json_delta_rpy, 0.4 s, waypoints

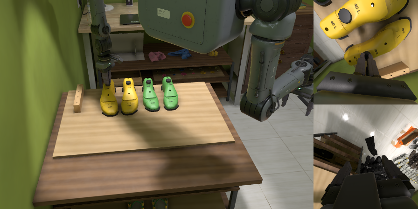R 425 -274 160, 0 0 -100, 0 -100 0, 94. L 70 587 117, 0 0 -100, -97 -24 0, 10. Base. Camera -768 -568 892, 61 57 -55, 68 -73 -1

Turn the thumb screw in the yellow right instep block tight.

{"right": {"position": {"x": -0.2, "y": -2.6, "z": 0.9}, "rotation": {"roll": -0.1, "pitch": 0.0, "yaw": 0.0}}, "left": {"position": {"x": -1.3, "y": -3.9, "z": 6.5}, "rotation": {"roll": -0.2, "pitch": 0.2, "yaw": -1.0}, "grip": 0.54}, "base": {"forward": 0.0, "left": -0.1, "turn_left": 0.0}}
